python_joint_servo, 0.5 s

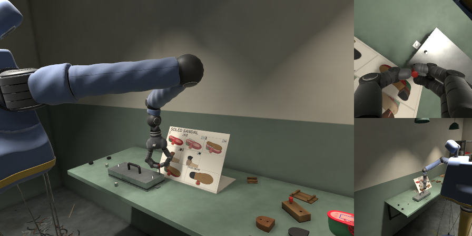R joints 95 47 -115 115 -70 -7 37, 656 -275 92, 1 -1 -100, -49 87 -2, 3, tips 0 -14 158, 15 11 159, -15 12 160. Torso joints 804. Base. Camera -291 -1168 620, 77 61 -20, 60 -79 -8
arm.servo_j([1.660, 0.823, -2.011, 2.009, -1.217, -0.121, 0.644])
arm.gripper.move(0.003)
arm.move_thumb(0.000, -0.014, 0.158)
arm.move_index(0.015, 0.011, 0.159)
arm.move_middle(-0.015, 0.012, 0.160)
torso.move(0.804)
base.move(0.000, 0.000, 0.000)

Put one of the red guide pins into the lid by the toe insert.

arm.servo_j([1.648, 0.822, -2.013, 2.002, -1.210, -0.130, 0.638])
arm.gripper.move(0.000)
arm.move_thumb(0.000, -0.012, 0.157)
arm.move_index(0.015, 0.010, 0.159)
arm.move_middle(-0.015, 0.009, 0.158)
